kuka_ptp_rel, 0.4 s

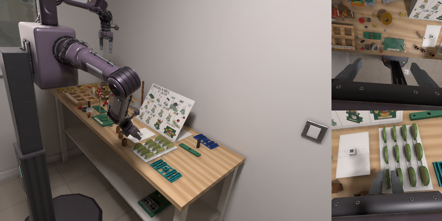R joints 57 80 -123 123 18 -41 83, 371 -298 87, 62 0 -79, -1 -100 0, 18. L joints 156 32 -135 107 -75 49 149, 444 198 494, 0 0 -100, 0 -100 0, 110. Torso joints 932. Base. Camera -267 -1113 721, 66 64 -40, 72 -68 10

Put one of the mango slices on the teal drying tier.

R: PTP_REL {A1 -0.89, A2 -1.62, A3 -0.12, A4 -1.91, A5 0.98, A6 0.40, A7 0.35}
L: PTP_REL {A1 -0.08, A2 -0.10, A3 -0.03, A4 -0.14, A5 0.03, A6 0.02, A7 -0.06}
